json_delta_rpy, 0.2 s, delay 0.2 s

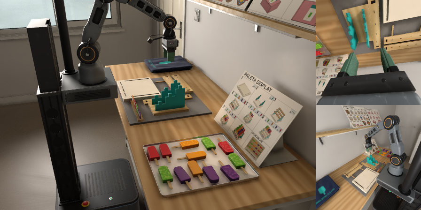R 473 -86 297, -1 0 -100, 1 100 0, 59. Base. Camera 12 -1536 775, 23 86 -45, 96 -27 -1

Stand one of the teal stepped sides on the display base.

{"arm": {"position": {"x": 7.9, "y": -3.6, "z": -38.7}, "grip": 0.34}}
